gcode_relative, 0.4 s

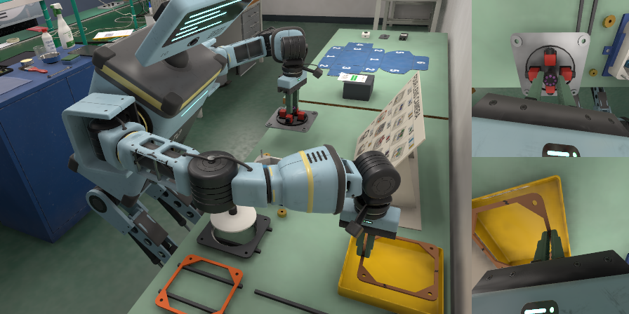R 687 -250 61, 1 1 -100, -100 7 -1, 6. L 399 273 131, 0 0 -100, -30 -95 0, 27. Base. Camera 668 -869 700, -33 77 -55, 93 35 -7

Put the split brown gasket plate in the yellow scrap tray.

T1 G91 G1 X-1.5 Y-5.2 Z-28.1 A0.0 B0.0 C0.0 S0.0
T2 G91 G1 X0.0 Y0.0 Z0.0 A0.0 B0.0 C0.0 S0.3
